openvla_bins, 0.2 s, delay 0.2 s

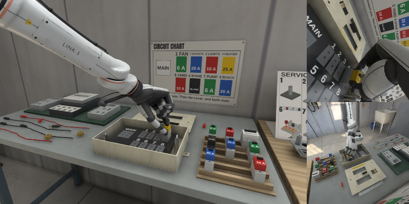R 46 98 667, 52 85 10, 34 -32 88, 16, tips 19 41 176, 21 93 178, 9 64 89, -14 61 79, -31 59 72. Base. Camera 1189, -1 -95 -30

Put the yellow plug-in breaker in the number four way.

128 128 128 128 128 128 2 127 127 128 128 128 128 128 128 128 128 128 128 128 128 128 128 128 128
